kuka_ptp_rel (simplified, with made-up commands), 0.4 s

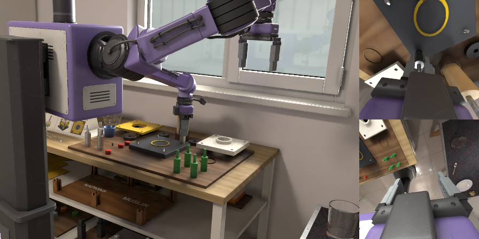R joints 161 65 35 99 -21 -124 66, 450 -400 419, 0 0 -100, 0 -100 0, 94. L joints 84 -4 67 39 -51 -85 -147, 611 11 85, -1 1 -100, 54 84 0, 24. Torso joints 822. Base. Camera -537 -947 515, 74 63 -24, 66 -75 4

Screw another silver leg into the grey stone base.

R: PTP_REL {A1 0.04, A2 0.10, A3 -0.03, A4 0.00, A5 -0.03, A6 -0.05, A7 -0.02}
L: PTP_REL {A1 0.20, A2 0.36, A3 0.05, A4 0.69, A5 0.10, A6 0.17, A7 0.29}
L: GRIP(37.8)
